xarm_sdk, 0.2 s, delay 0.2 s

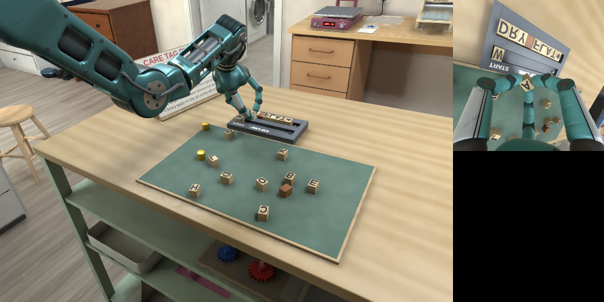R 634 -87 81, 28 -33 -90, -17 -94 30, 22, tips 0 -22 152, 13 8 150, -18 11 152. Base. Camera -90 -481 494, 69 46 -55, 52 -85 -6
arm.set_servo_cartesian([634.1, -86.6, 80.8, 161.9, -18.4, -4.3])
arm.set_gripper_position(127)
arm.move_thumb(0.0, -21.5, 151.6)
arm.move_index(13.2, 7.6, 149.9)
arm.move_middle(-18.4, 10.6, 151.7)
base.move(0.0, 0.0, 0.0)

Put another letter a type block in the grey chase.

arm.set_servo_cartesian([653.8, -61.6, 69.9, 179.9, -3.6, -49.5])
arm.set_gripper_position(44)
arm.move_thumb(0.0, -18.4, 150.5)
arm.move_index(12.8, 7.8, 149.5)
arm.move_middle(-13.8, 8.4, 149.7)
